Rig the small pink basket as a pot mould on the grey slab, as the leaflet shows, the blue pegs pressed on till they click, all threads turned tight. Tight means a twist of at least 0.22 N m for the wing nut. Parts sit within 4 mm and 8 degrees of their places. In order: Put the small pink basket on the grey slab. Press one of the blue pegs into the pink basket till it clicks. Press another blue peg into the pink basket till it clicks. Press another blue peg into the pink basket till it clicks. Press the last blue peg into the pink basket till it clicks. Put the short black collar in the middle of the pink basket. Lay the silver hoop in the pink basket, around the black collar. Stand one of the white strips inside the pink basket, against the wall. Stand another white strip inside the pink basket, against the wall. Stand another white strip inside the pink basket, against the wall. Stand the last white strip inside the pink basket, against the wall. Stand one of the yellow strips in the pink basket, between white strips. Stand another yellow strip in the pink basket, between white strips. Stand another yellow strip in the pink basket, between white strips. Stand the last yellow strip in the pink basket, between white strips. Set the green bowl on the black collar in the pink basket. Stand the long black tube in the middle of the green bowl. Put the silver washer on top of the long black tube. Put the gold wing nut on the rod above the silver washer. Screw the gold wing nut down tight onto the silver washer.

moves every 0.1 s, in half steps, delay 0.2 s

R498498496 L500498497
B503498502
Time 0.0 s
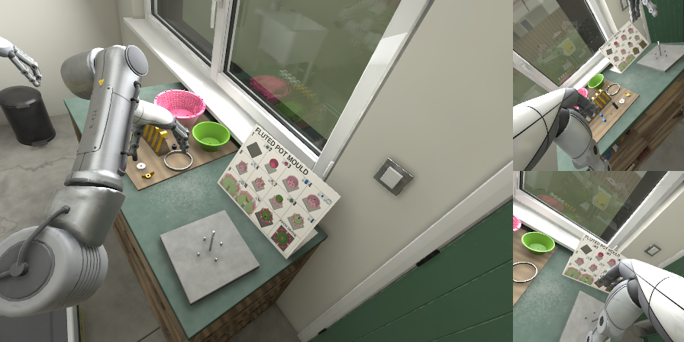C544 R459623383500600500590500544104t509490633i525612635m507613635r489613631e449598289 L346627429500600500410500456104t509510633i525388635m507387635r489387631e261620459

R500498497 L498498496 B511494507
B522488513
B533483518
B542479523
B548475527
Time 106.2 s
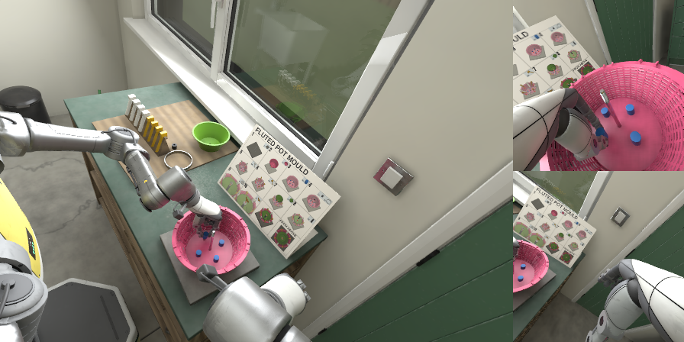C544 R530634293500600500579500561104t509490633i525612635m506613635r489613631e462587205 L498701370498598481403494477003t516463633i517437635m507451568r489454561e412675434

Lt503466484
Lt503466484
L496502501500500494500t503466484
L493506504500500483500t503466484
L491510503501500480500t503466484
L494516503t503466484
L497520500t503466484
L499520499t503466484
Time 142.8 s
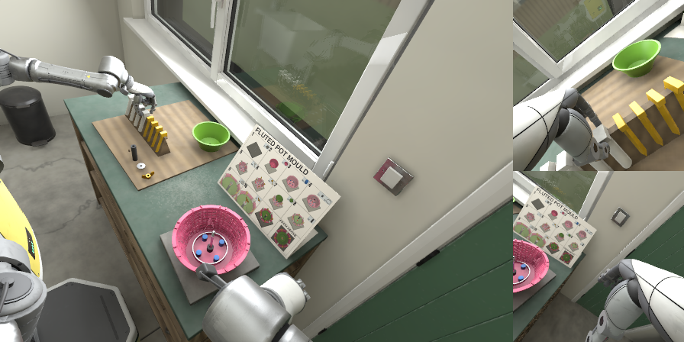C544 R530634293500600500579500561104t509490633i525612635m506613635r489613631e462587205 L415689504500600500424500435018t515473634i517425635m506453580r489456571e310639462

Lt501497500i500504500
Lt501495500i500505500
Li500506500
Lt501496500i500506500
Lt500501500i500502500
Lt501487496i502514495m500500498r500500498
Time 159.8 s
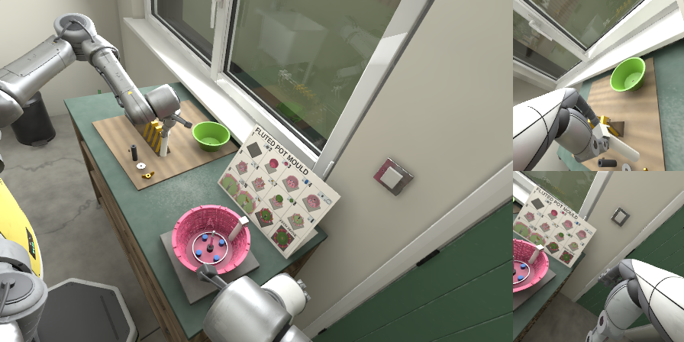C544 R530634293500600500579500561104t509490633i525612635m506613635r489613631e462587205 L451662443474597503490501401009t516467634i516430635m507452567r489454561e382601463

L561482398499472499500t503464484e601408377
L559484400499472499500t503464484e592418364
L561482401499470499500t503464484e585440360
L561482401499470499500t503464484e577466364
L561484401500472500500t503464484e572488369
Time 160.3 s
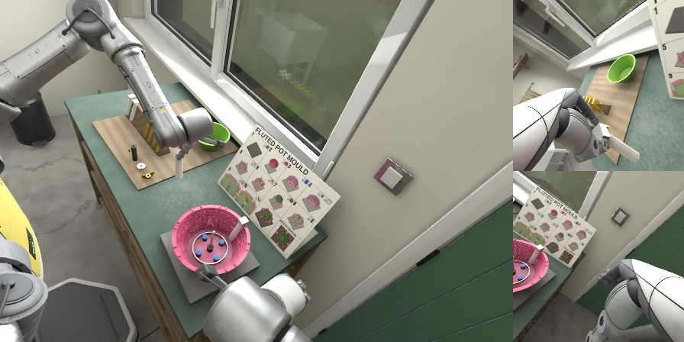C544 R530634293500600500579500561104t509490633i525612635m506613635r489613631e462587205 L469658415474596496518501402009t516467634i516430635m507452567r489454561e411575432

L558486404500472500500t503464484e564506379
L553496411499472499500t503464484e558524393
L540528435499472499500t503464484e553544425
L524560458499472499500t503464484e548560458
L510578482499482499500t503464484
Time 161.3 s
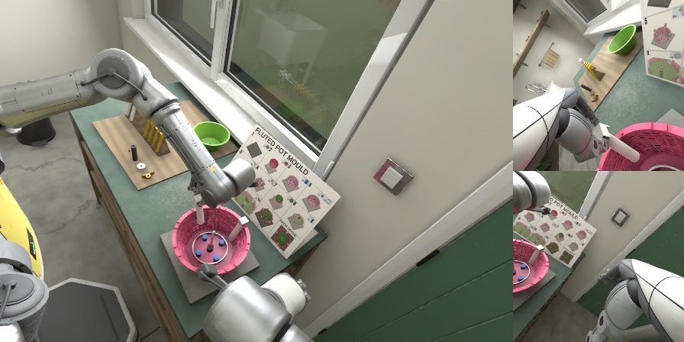C544 R530634293500600500579500561104t509490633i525612635m506613635r489613631e462587205 L488676385477596486554500416009t516467634i516430635m507452567r489454561e438585393

L497508503t503464484
Lt503464484
Lt503464484
Lt503464484
Lt503464484
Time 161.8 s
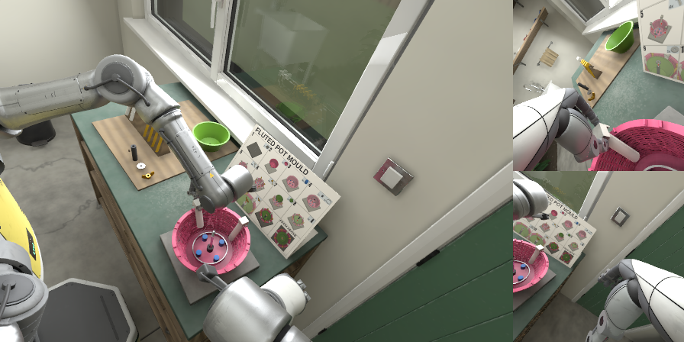C544 R530634293500600500579500561104t509490633i525612635m506613635r489613631e462587205 L488681385478596486554500416009t516467634i516430635m507452567r489454561e439588393

Lt503464484
L496498501t503464484
Lt503464484
L496496501t503464484
Lt503464484
Lt503464484
Lt503464484
L496504501t503464484
L496510504501500501500t503464484
L497516503t503464484
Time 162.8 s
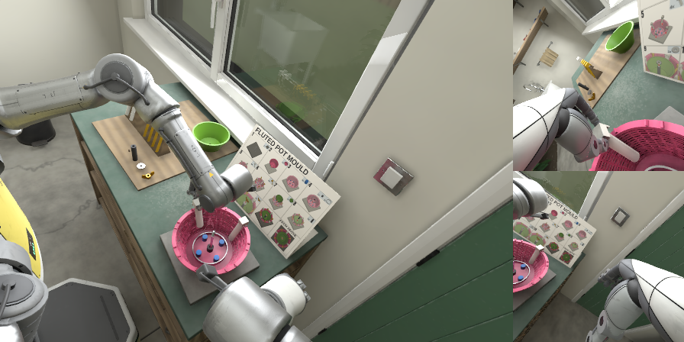C544 R530634293500600500579500561104t509490633i525612635m506613635r489613631e462587205 L488680385478596486554500416009t516467634i516430635m507452567r489454561e439588394

L497518500t503464484
L497516497t502464484
L497512497t502464484
L499508499t502464484
Lt502464484
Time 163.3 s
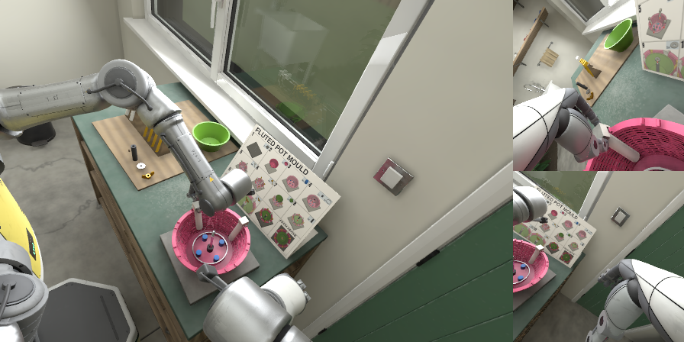C544 R530634293500600500579500561104t509490633i525612635m506613635r489613631e462587205 L488685385477596486554501416009t516467634i516430635m507452567r489454561e440591393

Lt502464484
Lt502464484
Lt502464484
Lt500481494i503519494
Lt500500499i500501500
Lt500501500i500499500
hold
Lt500499500i500500499
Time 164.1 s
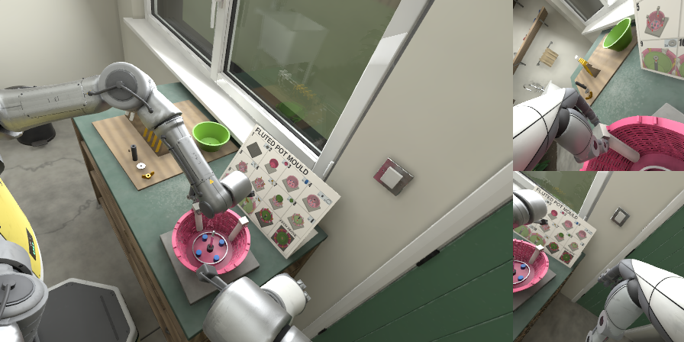C544 R530634293500600500579500561104t509490633i525612635m506613635r489613631e462587205 L488686385477596486554501416012t515468634i516429636m507452567r489454561e441592393

Lt500500499i500499500
Lt499504500i500496500m500500501
Lt499507500i500495500m500501506r500502505
Lt499505500m500502508r500503507
Lt500502500i500499500m500502508r500503507
L496488501i500502500m500500506r500501506e500494492
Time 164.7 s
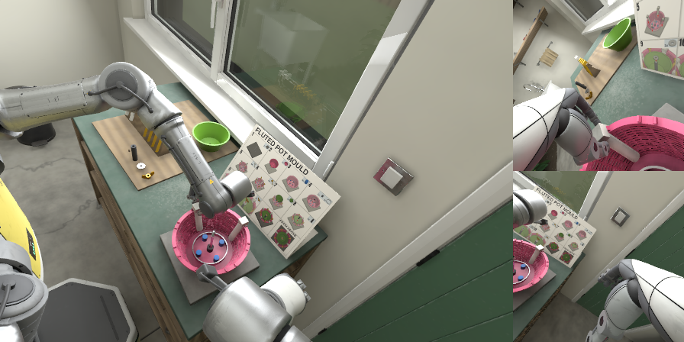C544 R530634293500600500579500561104t509490633i525612635m506613635r489613631e462587205 L488686385477596486554501416018t515472634i516425635m507452569r489454562e441592393

L497468500m500500502
L494442503501504499500m500500502
L490416510501512499500m500500502
L476422530500518497500i500500501r500500501
L456460561502524496500m500499502
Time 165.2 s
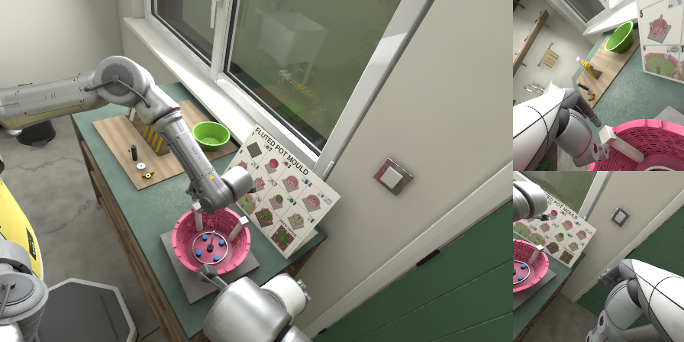C544 R530634293500600500579500561104t509490633i525612635m506613635r489613631e462587205 L488679385477597487553501415019t514475634i516425635m507454578r489457571e439587393

L441492586503528494500e450450561
L434504599502530496500i500500499e444454566
L432506600502530496500
L431506598503528494500
L429508600502530493500
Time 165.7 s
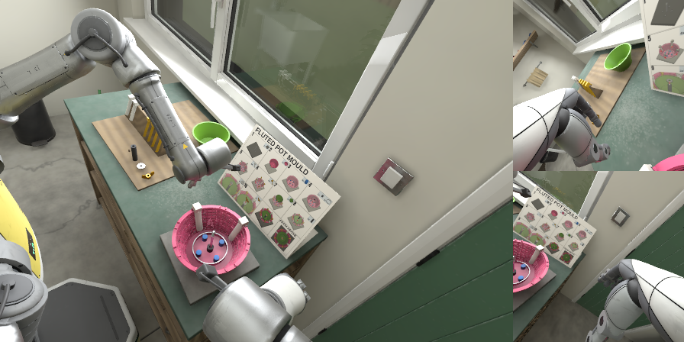C544 R530634293500600500579500561104t509490633i525612635m506613635r489613631e462587205 L476670403479598493532500405020t514474634i516424636m507453580r489457572e425571407

L429506600500530494500
L431506601500528494500t500501500i500499500
L431508601500528494500e402512598
L431508598500530494500e383544621
L431510601500530494500e366566624
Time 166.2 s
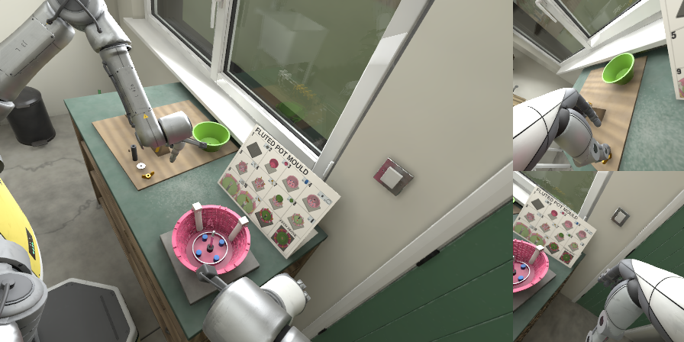C544 R530634293500600500579500561104t509490633i525612635m506613635r489613631e462587205 L458672431483599499504500400020t514475634i517424635m507453580r489457572e403564429

L431510601500528492500e355576609
L431508601500528492500e349572585
L431506601500530494500e347572559
L429508603500530494500
L431508604499528493500e355560519
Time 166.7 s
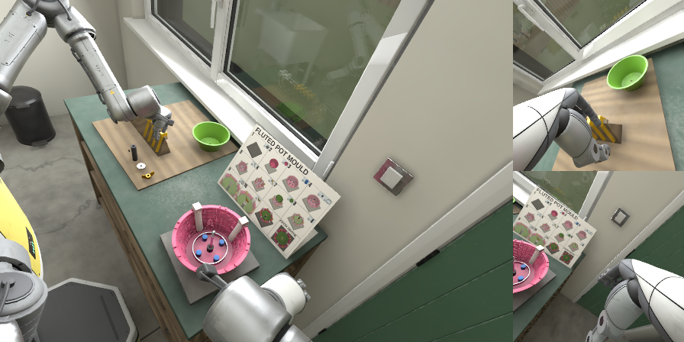C544 R530634293500600500579500561104t509490633i525612635m506613635r489613631e462587205 L440675459489599502476500403021t514475634i517423635m507453580r489457572e366579458

L432508603497528494500e367552505
L431508604497528494500e384542491
L431508604497530494500e400528482
L432506603497530494500t500501500i500499500
L433506601497528494500
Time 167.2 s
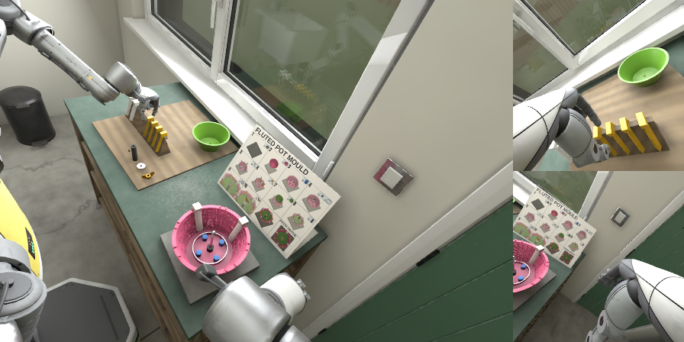C544 R530634293500600500579500561104t509490633i525612635m506613635r489613631e462587205 L422677487494600503450499413021t514475634i517423635m507453580r489457572e328594462

L439504593497524494500
L448502582497522494500
L458502567499518496500
L466502554499514496500
L475500537500510497500
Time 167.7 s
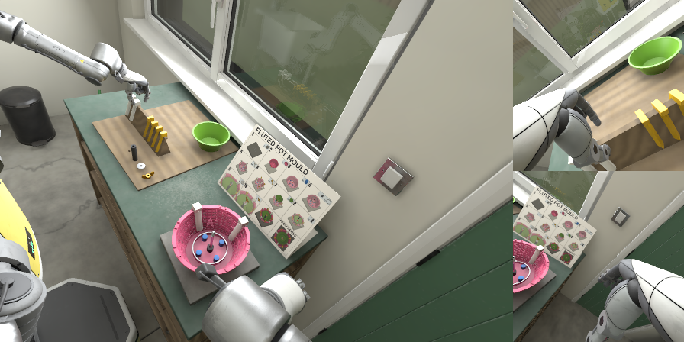C544 R530634293500600500579500561104t509490633i525612635m506613635r489613631e462587205 L405680512498600500429499429022t514476634i517422635m507453580r489457572e313598458

L484498524501506499500
L491498511
hold
L499496499500500500500
hold
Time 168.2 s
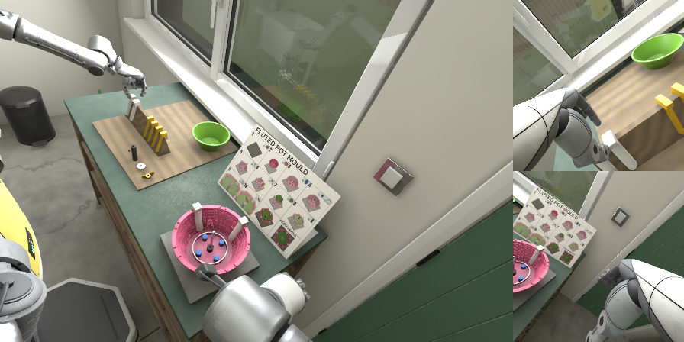C544 R530634293500600500579500561104t509490633i525612635m506613635r489613631e462587205 L400680521501600500423500436022t514476634i517422635m507453580r489457572e312599458

hold
L499512499500498500500
L499524496501496501500t500499500
L499530496t500497500i500502500
L499530496t501491499i501508499m500500497r500499498
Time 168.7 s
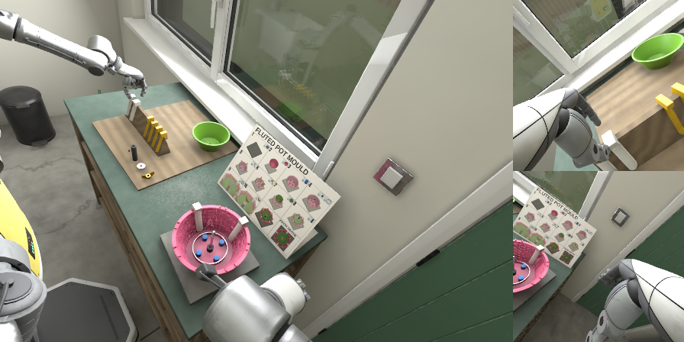C544 R530634293500600500579500561104t509490633i525612635m506613635r489613631e462587205 L399681521500600500424500435022t514476634i517422635m507453580r489457572e312599458

L499522499t500499500i499501500m499500500r500499500
L499514499t500495499i500505499m500500499r500500499
Lt499504501i499497501m500500502r500500501
Lm500500501
hold
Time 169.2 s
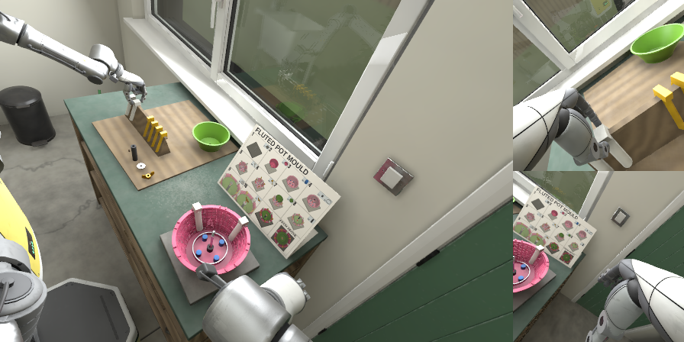C544 R530634293500600500579500561104t509490633i525612635m506613635r489613631e462587205 L400688521500600500424500434016t515471634i517426635m507453579r489456571e314600459

Lt501497500i500503500
Lt501494500i500506500
Lt501494500
Lt501495500i500506500
Lt501494498i501507498
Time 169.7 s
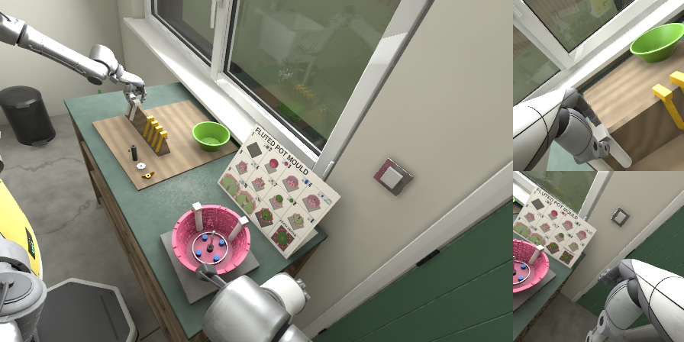C544 R530634293500600500579500561104t509490633i525612635m506613635r489613631e462587205 L400689521500600500424500434013t515470634i516428636m507453580r489456571e314601459

Lt502480494i503521493m500500497r500500497
Lt504468487i506532486
Lt504463484i506535483m500500496r500500497
Lt504463484i507535483m500500497r500500497
Lt504464484m500500497r500500497
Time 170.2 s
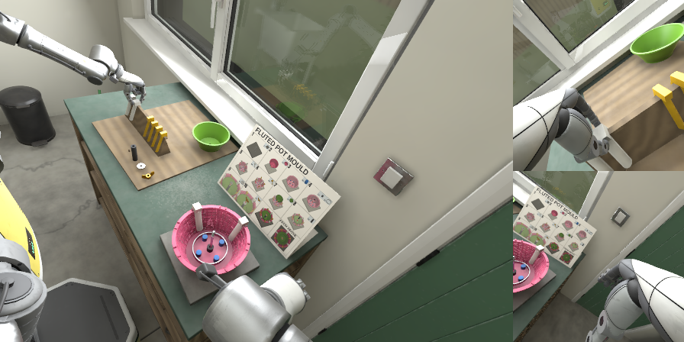C544 R530634293500600500579500561104t509490633i525612635m506613635r489613631e462587205 L400689521500600500424500434010t516468634i516431635m507453578r489456569e314601459

Lt504464484i506536483m500500497r500500497
Lt504464484m500500497r500499497
Lt504464484m500500497r500499497
Lt504464484m500500497r500499497
Lt504464484m500500497r500499497
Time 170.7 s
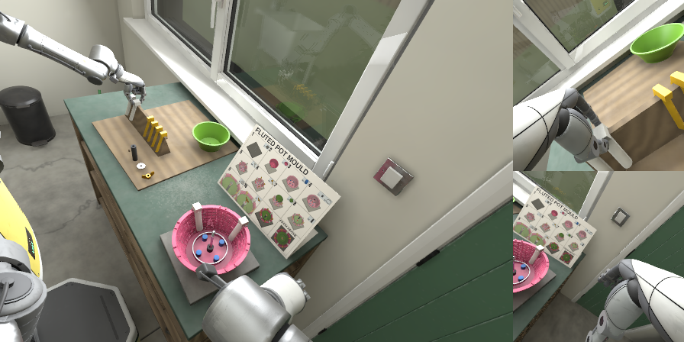C544 R530634293500600500579500561104t509490633i525612635m506613635r489613631e462587205 L400689521500600500424500434009t516467634i517431635m507453573r489455564e314601459

L499498496t504464484m500500497
Lt504464484m500499498r500499498
L500498497t504464484m500499498
Lt504464484m500499499
Lt504464484
L499494499t504464484
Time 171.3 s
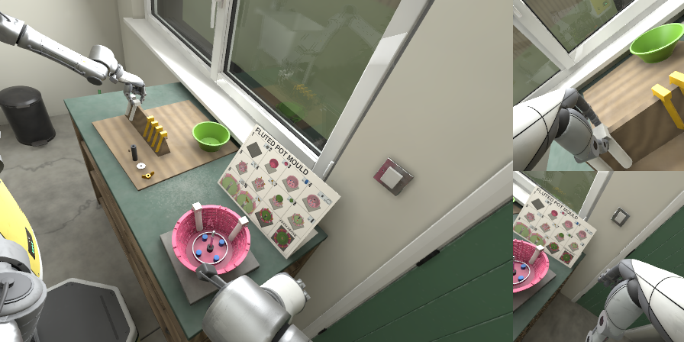C544 R530634293500600500579500561104t509490633i525612635m506613635r489613631e462587205 L400689521500600500424500435010t516467634i517431635m507452568r489454560e314601459

L499476499t504464484
L500454497t504464484
L503424489500506500500t504464484
L512406478500514500500t504464484
L531430446499520501500t504464484
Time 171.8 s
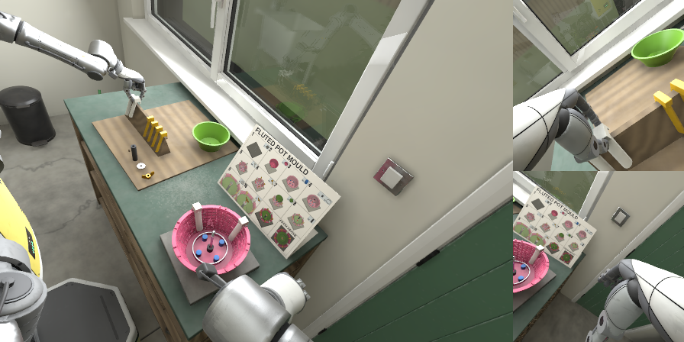C544 R530634293500600500579500561104t509490633i525612635m506613635r489613631e462587205 L400682521500600500424500435010t516467634i517431635m507452568r489454560e312600458

L553464414499524501500t504464484
L565480400499526501500t504464484
L568484394499526501500t504464484
L567484393500526500500t504464484
L567484390499526499500t504464484e534484509
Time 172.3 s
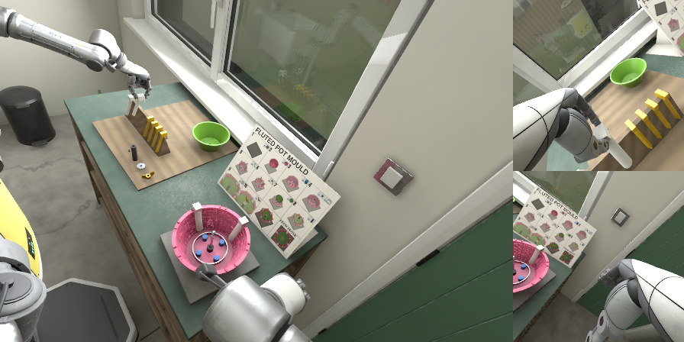C544 R530634293500600500579500561104t509490633i525612635m506613635r489613631e462587205 L412668501499600500412500452010t516467634i517431635m507452568r489454560e310597456

L567484390499526499500t504464484e544478511
L568484392499528499500t504464484
L568486394497528500500t505464484
L567486393497526500500t505464484
L567484393499526499500t505464484
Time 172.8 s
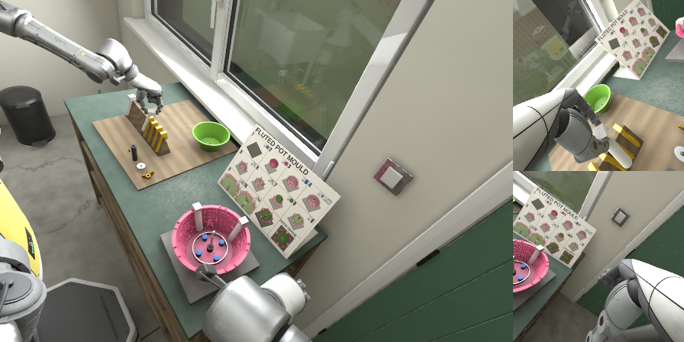C544 R530634293500600500579500561104t509490633i525612635m506613635r489613631e462587205 L431664472500600501403500475010t516467634i517431635m507452568r489454560e319593459

L567484393499526499500t505464484e578476509
L565486394499526499500t505464484e585472505
L565484394499526499500t505464484
L565484394499526499500t505464484
L565486394499526499500t505464484
